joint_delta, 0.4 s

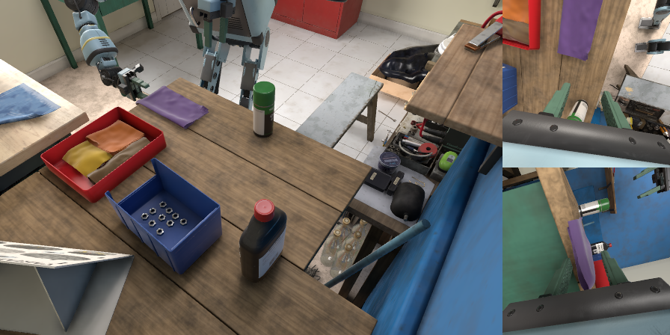R joints 84 49 -107 92 35 45 -70, 464 -108 1, 27 96 5, 0 -5 100, 50. L joints 132 49 -86 124 97 -91 -29, 434 179 244, 20 -6 -98, -94 27 -21, 54. Torso joints 402. Base. Camera 1281 628 750, -61 -24 -75, -36 93 -1

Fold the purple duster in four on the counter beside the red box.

R492492512495505513496500 B500500500
